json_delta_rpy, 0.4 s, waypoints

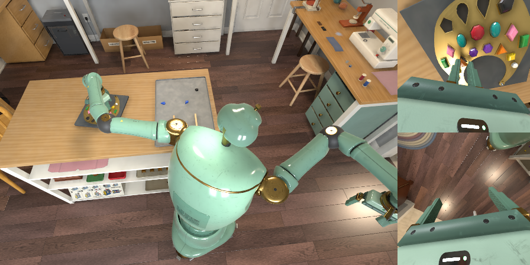R 257 -565 193, 0 0 -100, 0 100 0, 110. L 115 767 48, 0 0 -100, 5 100 0, 17. Base. Camera -243 -139 1009, 45 30 -84, 56 -83 0

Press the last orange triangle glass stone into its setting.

{"right": {"position": {"x": 0.7, "y": -0.3, "z": -0.5}, "rotation": {"roll": 0.0, "pitch": -0.1, "yaw": 0.0}}, "left": {"position": {"x": 0.0, "y": 0.1, "z": -9.1}, "rotation": {"roll": -0.1, "pitch": 0.0, "yaw": 0.0}, "grip": 0.08}, "base": {"forward": 0.3, "left": -0.3, "turn_left": 0.0}}
